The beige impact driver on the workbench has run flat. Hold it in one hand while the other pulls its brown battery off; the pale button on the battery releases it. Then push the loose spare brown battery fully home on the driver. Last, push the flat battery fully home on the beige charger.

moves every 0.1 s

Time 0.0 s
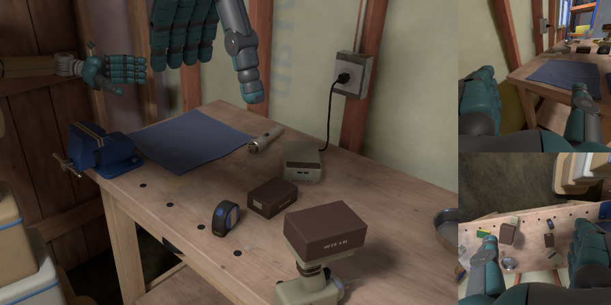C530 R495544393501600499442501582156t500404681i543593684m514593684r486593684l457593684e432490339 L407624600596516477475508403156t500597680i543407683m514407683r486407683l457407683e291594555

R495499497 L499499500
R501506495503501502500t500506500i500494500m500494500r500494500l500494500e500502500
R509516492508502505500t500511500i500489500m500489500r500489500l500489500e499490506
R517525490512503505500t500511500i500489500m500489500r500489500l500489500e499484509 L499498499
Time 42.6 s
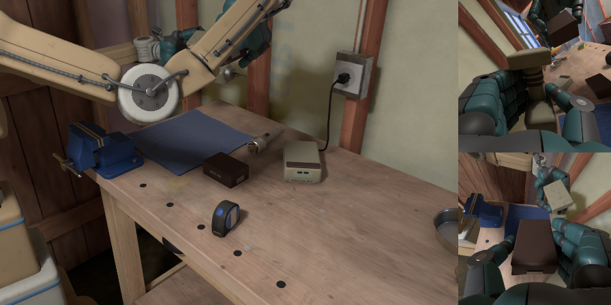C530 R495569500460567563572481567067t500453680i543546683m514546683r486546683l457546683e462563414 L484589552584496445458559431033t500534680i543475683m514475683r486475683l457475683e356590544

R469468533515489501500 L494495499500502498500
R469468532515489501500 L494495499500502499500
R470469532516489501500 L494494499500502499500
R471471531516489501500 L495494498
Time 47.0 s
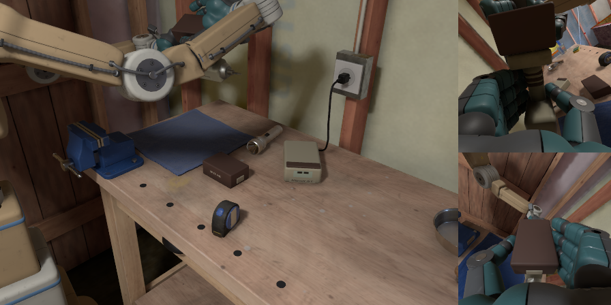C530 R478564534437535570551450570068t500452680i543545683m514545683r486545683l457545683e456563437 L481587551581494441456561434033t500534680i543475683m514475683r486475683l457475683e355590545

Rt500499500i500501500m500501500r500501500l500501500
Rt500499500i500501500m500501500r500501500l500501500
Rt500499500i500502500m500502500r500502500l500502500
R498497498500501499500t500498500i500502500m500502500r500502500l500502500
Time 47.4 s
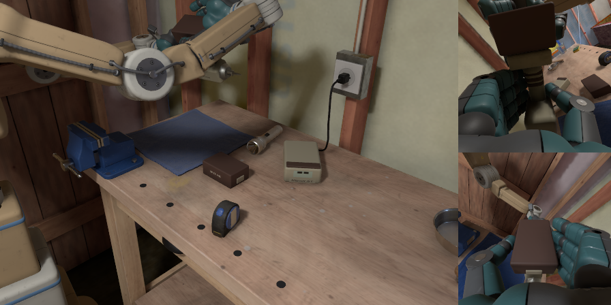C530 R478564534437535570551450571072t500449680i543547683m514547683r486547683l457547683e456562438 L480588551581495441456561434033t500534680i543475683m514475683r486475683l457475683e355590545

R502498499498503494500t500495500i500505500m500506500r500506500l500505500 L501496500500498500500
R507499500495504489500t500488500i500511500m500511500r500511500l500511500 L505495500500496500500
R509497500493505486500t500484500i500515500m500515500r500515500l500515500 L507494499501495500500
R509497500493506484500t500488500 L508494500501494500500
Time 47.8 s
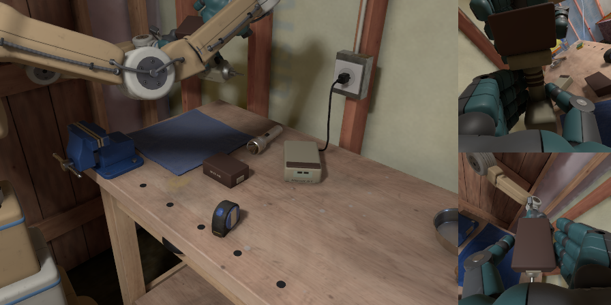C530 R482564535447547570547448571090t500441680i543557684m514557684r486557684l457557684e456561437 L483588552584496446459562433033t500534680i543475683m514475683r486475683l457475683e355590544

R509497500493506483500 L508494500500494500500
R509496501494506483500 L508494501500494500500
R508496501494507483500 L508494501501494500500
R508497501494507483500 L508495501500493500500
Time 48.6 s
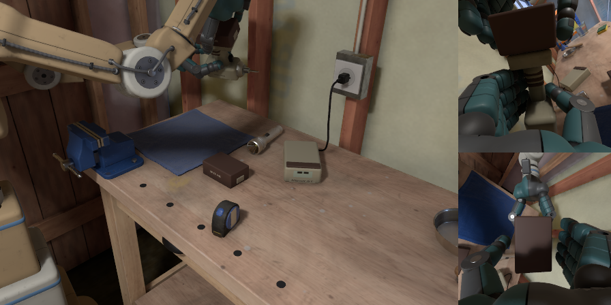C530 R493563536493576565532440573103t500434680i543563683m514563683r486563683l457563683e453563442 L492588555593499462472565429033t500534680i543475683m514475683r486475683l457475683e357593539

R508498501497507482500 L508494500500494501500
R508498501497507483500 L508494501500493500500
R508498501497506484500 L507494501500494500500
R507498501498505486500 L505496500500495500500
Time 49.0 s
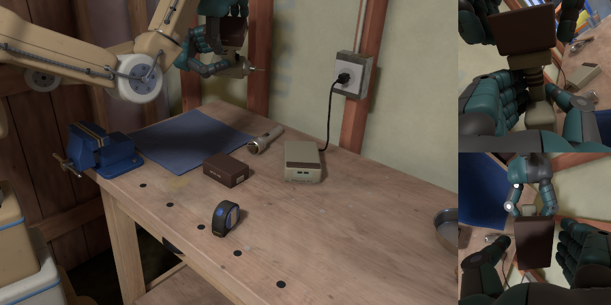C530 R498563536519577561524436573103t500434680i543563683m514563683r486563683l457563683e447568447 L496588556596500471478565428033t500534680i543475683m514475683r486475683l457475683e358593536

R503498501499504492500 L503495500
hold
R498498499500500499500 L498494498
hold
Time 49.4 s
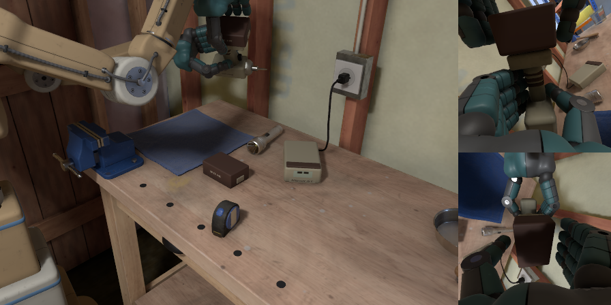C530 R499563537527576559521436573103t500434680i543563683m514563683r486563683l457563683e445569449 L498588556596500473480566428033t500534680i543475683m514475683r486475683l457475683e359593535

hold
R498499499500500501500t500503500i500497500m500497500r500497500l500497500
R498500499500500502500t500509500i500492500m500492500r500492500l500492500
Rt500512500i500488500m500488500r500488500l500488500
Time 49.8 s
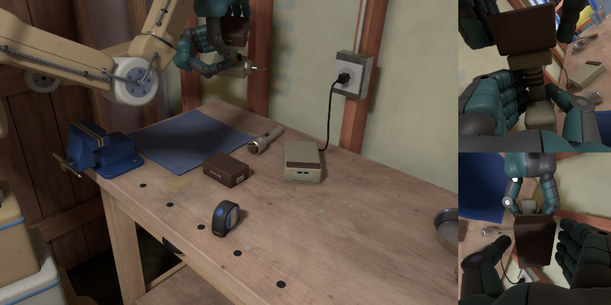C530 R499564536526576559522436573099t500436680i543560683m514560683r486560683l457560683e445569448 L498588556596500473480566428033t500534680i543475683m514475683r486475683l457475683e359593535

Rt500512500i500488500m500488500r500488500l500488500
Rt500512500i500488500m500488500r500488500l500488500
Rt500512500i500489500m500489500r500489500l500489500
Rt500503500i500499500m500499500r500499500l500499500
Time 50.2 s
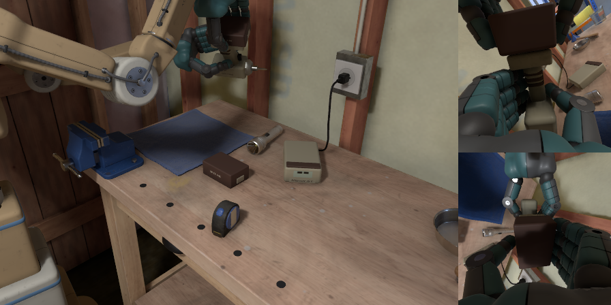C530 R499564536526577559522436573072t500448680i543546684m514546684r486546684l457546684e445569448 L498588556596500473480566428033t500534680i543475683m514475683r486475683l457475683e359593535

Rt500510499i500497500m500497500r500497500l500497500
Rt500520497i500493499m500493499r500493499l500493499
Rt500526495i500490499m500490499r500490499l500490499
Rt500524495i500490498m500490498r500490498l500490498
Rt500526495i500487498m500487498r500486498l500486498
hold
Rr500487498l500487498
L498498499t500481495i500508498m500508498r500508498l500508498
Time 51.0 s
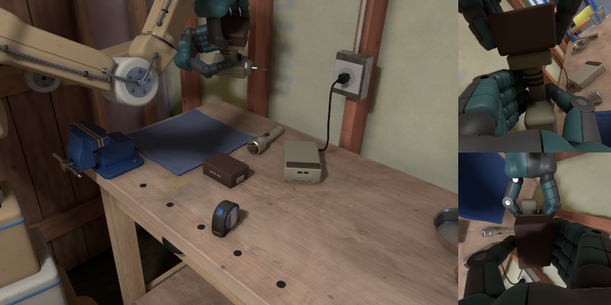C530 R499564536526577559522436573068t500451680i543546683m514546683r486546683l457546683e445569448 L498588556596500473480566428033t500534680i543475683m514475683r486475683l457475683e359593535

Lt500493498i500503499m500503499r500503499l500503499
L497497499t500501500i500499500m500499500r500499500l500499500
Lt500501500i500498500l500498500
Lt500501500i500498500m500498500r500498500l500497500
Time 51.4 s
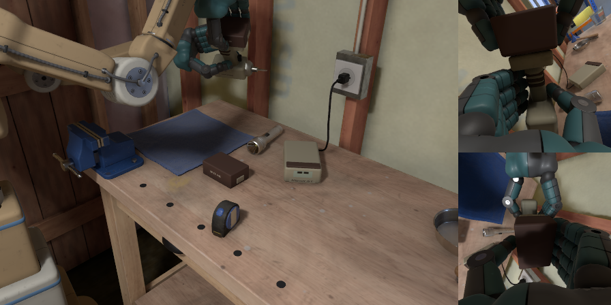C530 R499565536525577559523436574068t500451680i543545683m514545683r486546683l457546683e445569448 L497587556596500473480566427038t500538680i543474684m514474684r486474684l457474684e359593535

Lt500500499i500497500m500497500r500497500l500497500
L497498499t500503500i500492500m500492500r500492500l500492500
Lt500510500i500483500m500485500r500485500l500485500
L496498499t500517500i500478500m500482500r500482500l500482500
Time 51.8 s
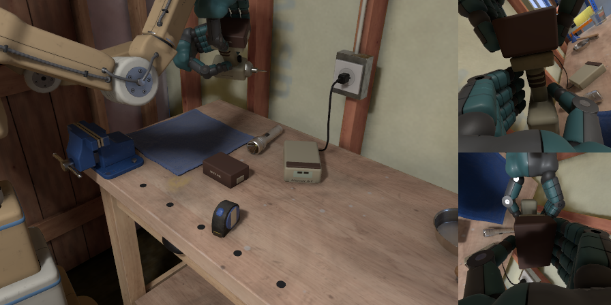C530 R499565536525577558523437574068t500451680i543545684m514545684r486545684l457545684e445569449 L497587556596500473480566427054t500543680i543464684m514464684r486464684l457464684e359593535

L488498501t500522500i500473499m500481500r500481500l500481500
R499493498 L477500504500500501500t500520500i500478499m500482500r500482500l500482500
R505493493501500499500 L465499508t500512500i500487500
R511495486501499499500 L455498510t500504500i500494500
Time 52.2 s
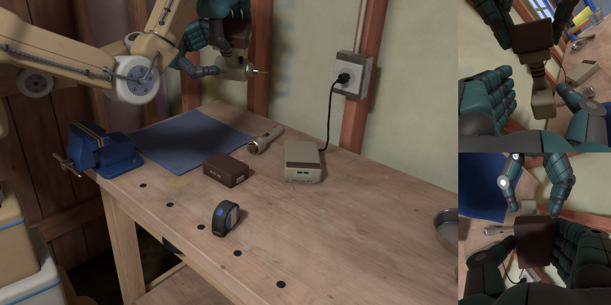C530 R501565535525578557523438575068t500450680i543545684m514545684r486545684l457545684e446568448 L486587559596501474480565427093t500562681i543443684m514443684r486443684l457443684e351597535

R515499471500497500500 L451495509
R515502456498495501500 L451489506t500499500
R514504447497495501500 L454482502
R513504445497494500500 L455477499
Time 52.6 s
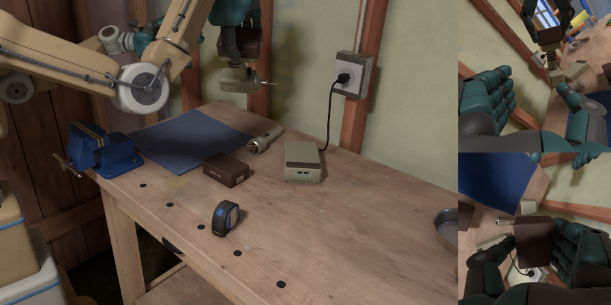C530 R507568517520581555518442580068t500450680i543545684m514545684r486545684l457545684e453568435 L466582562597501474480565427093t500562681i543443684m514443684r486443684l457443684e334603538

R512505445496494500500 L455475498
R512504446496494501500 L455475499
R511504447496494501500 L455474499
R511505446496494500500 L455473499
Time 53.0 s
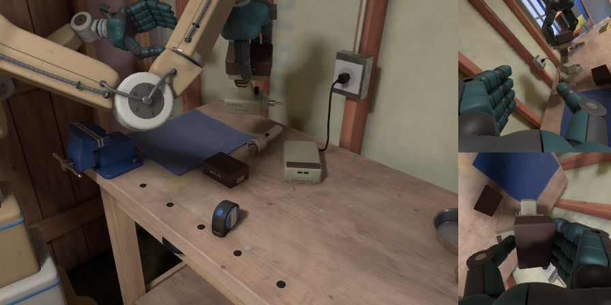C530 R513572493514586550511449585068t500450680i543545684m514545684r486545684l457545684e459567415 L446571561596501474479565427093t500562681i543443684m514443684r486443684l457443684e315603544

R510505447496494500500 L456473499500500499500
R510505447495494500500 L455473499
R511505446495494500500 L455473499
R511505446495494500500 L456474500
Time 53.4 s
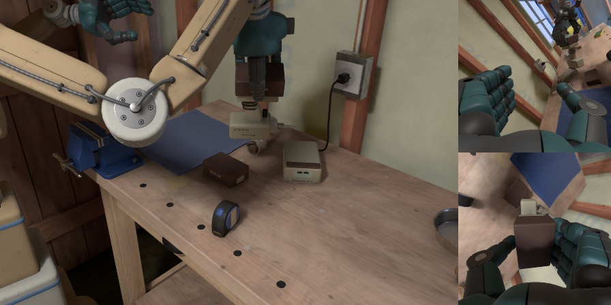C530 R518577469509590544502456590068t500450680i543545684m514545684r486545684l457545684e461564396 L427560560597501474480566427093t500562681i543443684m514443684r486443684l457443684e292594555

R511504447495495500500 L463478500
R511504447495495500500 L472483500
R511505447495494499500 L484490501
R493495516501501500500 L498499503
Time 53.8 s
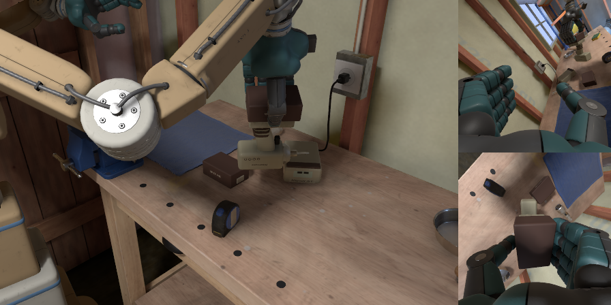C530 R523581447506593537495463593069t500450680i543544684m514544684r486544684l457544684e461559380 L421555559597501474480566427093t500561681i543443684m514443684r486443684l457443684e279583562

hold
L496500506499500500500
R499496497 L497499503
R497494497
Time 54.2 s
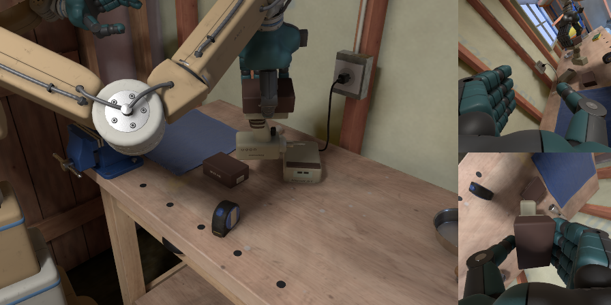C530 R521580458506592539498461592069t500450680i543544684m514544684r486544684l457544684e461562387 L421555560597500474480565427093t500561681i543443684m514443684r486443684l457443684e279582562

L497498499
L500500498
L503499495
L504498494
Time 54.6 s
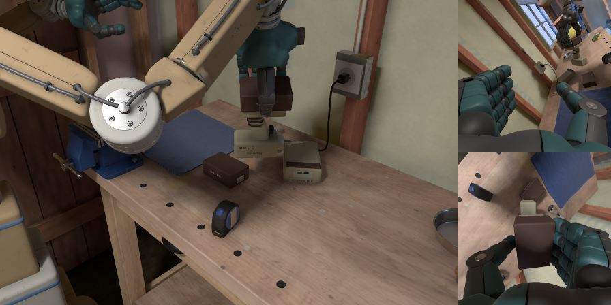C530 R520579459507592539498461592069t500450680i543544684m514544684r486544684l457544684e461562387 L422556558597500474480565427093t500561681i543443684m514443684r486443684l457443684e281585560

hold
hold
L496498501
hold
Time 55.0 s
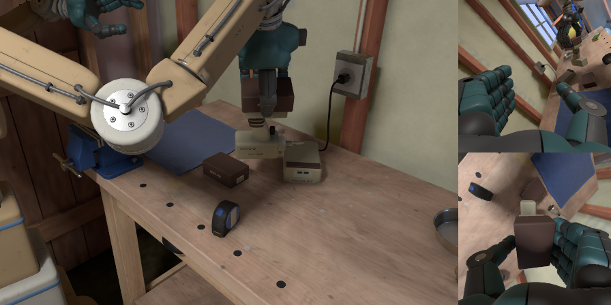C530 R521580458506592540498460592069t500450680i543544684m514544684r486544684l457544684e461561387 L423556558597501474480565427093t500561681i543443684m514443684r486443684l457443684e283586560

R498494498 L500499501
R500496489500499500500 L509500503
R504499476499498500500 L519501506
R508501461497496500500 L529502508
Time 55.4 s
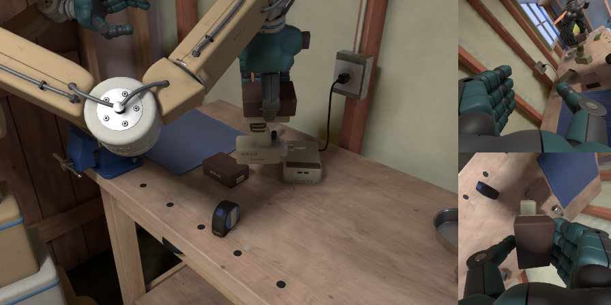C530 R522581452505592538496462593069t500450680i543544684m514544684r486544684l457544684e461560383 L429557560596500474480565427093t500561681i543443684m514443684r486443684l457443684e290591558

R510503452496494500500 L533503509
R510503448496494500500 L528502507
R509503447496494499500 L517501506
R509502446495494499500 L505499504
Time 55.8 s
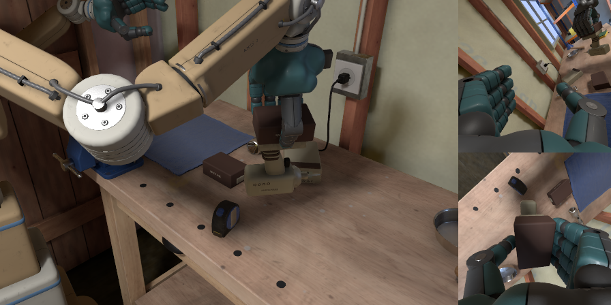C530 R527585429502595532486469594069t500450680i543544684m514544684r486544684l457544684e459555371 L441558562596500473479565427093t500561681i543443684m514443684r486443684l457443684e306596555

R508503447495494499500 L498499502
R509504447495494499500
R510504447495494499500
R511504446494494499500
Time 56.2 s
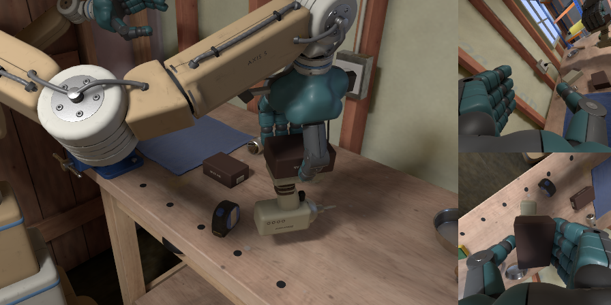C530 R532589405500597525477476594069t500450680i543544684m514544684r486544684l457544684e457550363 L441558562596501474480565427093t500561681i543443684m514443684r486443684l457443684e307596555

R510505447494494499500
R509506448495494499500
R508509450495495498500
R507513456495495498500
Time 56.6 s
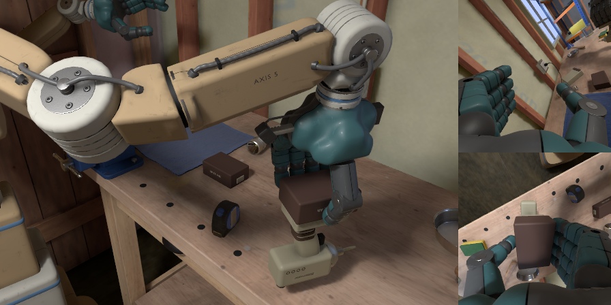C530 R537595382499598518468483593069t500450680i543544684m514544684r486544684l457544684e456546359 L441558562597501474480565427093t500561681i543443684m514443684r486443684l457443684e307596555

R504517467496496499500
R501518484497498499500
R498516496498500499500
R497509502
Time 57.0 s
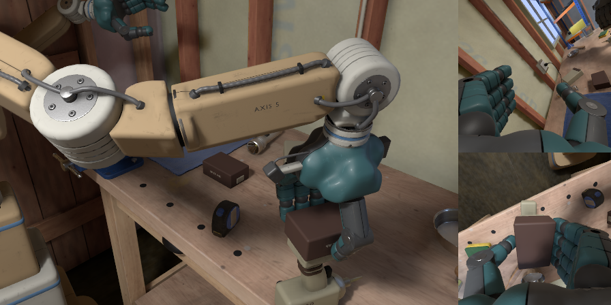C530 R539605376499599515465485592068t500450680i543544684m514544684r486544684l457544684e456548360 L441558562597501474480565427093t500561681i543443684m514443684r486443684l457443684e307596555

R496503501
hold
R497499499
hold
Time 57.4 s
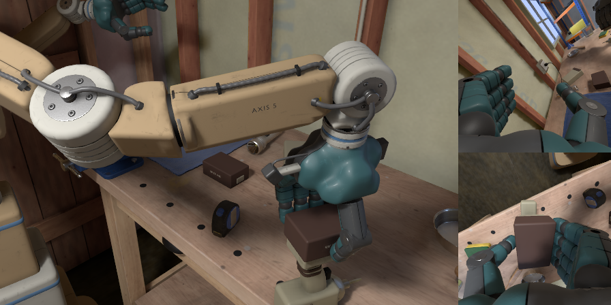C530 R539605376500599515465486593068t500450680i543544684m514544684r486544684l457544684e456549361 L440558563597501474480565427093t500561681i543443684m514443684r486443684l457443684e307596555

L499498500
hold
R497499500
L498499502
hold
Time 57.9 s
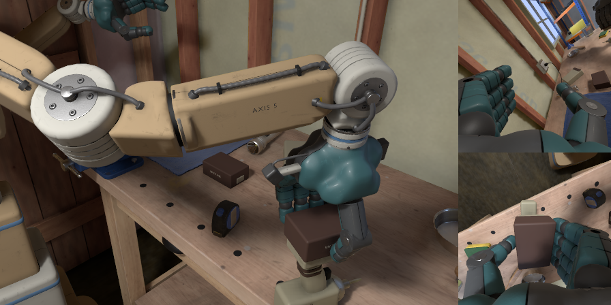C530 R539605376500599515465486593068t500450680i543544684m514544684r486544684l457544684e456549361 L441558563597501474480565427093t500561681i543443684m514443684r486443684l457443684e307596555

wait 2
Rt500518497i500493499m500493499r500493499l500493499
R497498499t500504500i500498500m500498500r500498500l500498500
Rt500499500i500501500m500501500r500501500l500501500
Rt500498500i500501500m500501500r500501500l500501500
R497498500t500498500i500502500m500502500r500502500l500502500
R497497500t500498500i500502500m500502500r500502500l500502500
Rt500493500i500508500m500508500r500508500l500508500
R497496500t500488500i500512500m500512500r500513500l500514500
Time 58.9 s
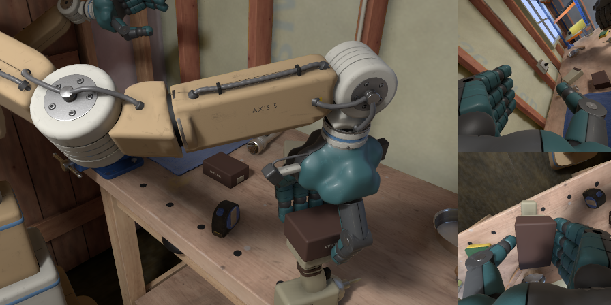C530 R539605376499599515465486593077t500447680i543549684m514549684r486549684l457549684e456549361 L441558563597501474480565427093t500561681i543443684m514443684r486443684l457443684e307596555

R497489501t500484500i500516500m500516500r500516500l500517500
R497479502t500481500i500517500m500517500r500517500l500517500
R496466505500500499500t500480500i500517500m500517500r500517500l500517500
R493459511501499498500t500482501i500515500m500515500r500515500l500515500
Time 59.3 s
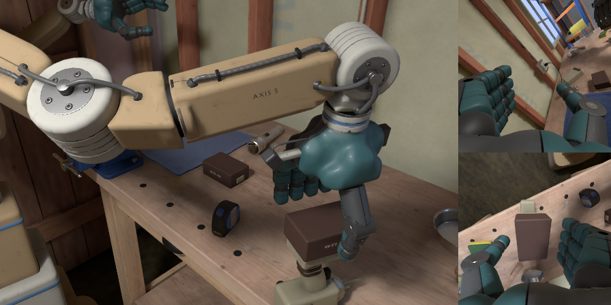C530 R538597376500599515465486593115t500429681i543569684m514569684r486569684l457569684e456546359 L441558563597501474480565427093t500561681i543443684m514443684r486443684l457443684e307596555

R488464526502497496500t500482500i500518499m500518499r500518499l500518499
R482476541503495494500
R478485549504495493500t500491499
R477490550504495494500i500503500m500503500r500503500l500503500
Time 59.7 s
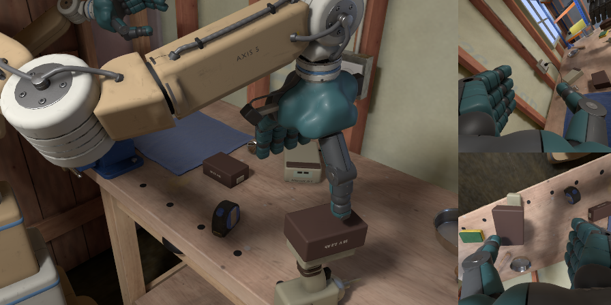C530 R532586392508598518458487590149t500412681i543586683m514586683r486586683l457586683e452544353 L440558563597501474480565427093t500561681i543443684m514443684r486443684l457443684e307596555

R478493551504495494500
R479496551505494493500
R478498551505494493500
R478499551504495494500
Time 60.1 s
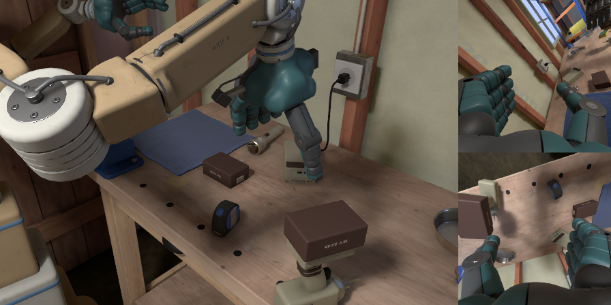C530 R524585415516596523450488586152t500410680i543587683m514587683r486587683l457587683e450548352 L441558563597501474480565427093t500561681i543443684m514443684r486443684l457443684e307596555

R479499551504495494500
R478500552504494494500
R478501551504494494500
R479501550504495494500
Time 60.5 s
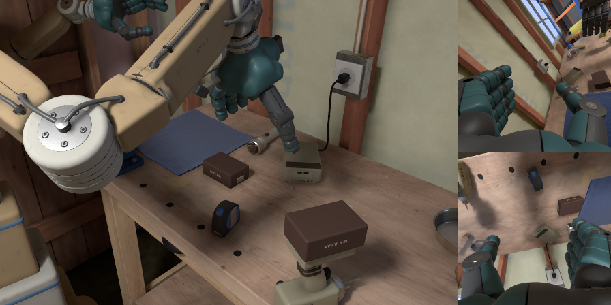C530 R516586437523593529442489581152t500410680i543587684m514587684r486587684l457587684e452560361 L441558563597501474480565427093t500561681i543443684m514443684r486443684l457443684e307596555

R479502550504495494500
R478502550504495494500
R478502550503495494500
R478501550503495494500
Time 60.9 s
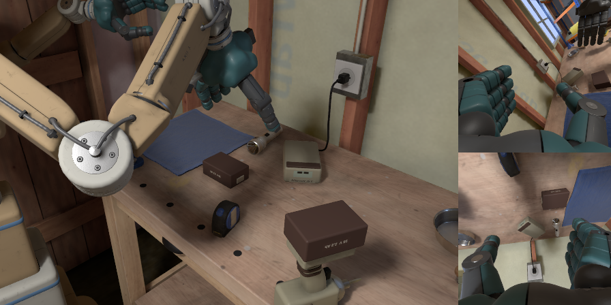C530 R507588460530589535436491576152t500409680i543587684m514587684r486587684l457587684e451576380 L441558563597501474480565427093t500561681i543443684m514443684r486443684l457443684e307596555

R478502550503495494500
R479502548504496494500
R482501541503496495500
R485500531502497496500
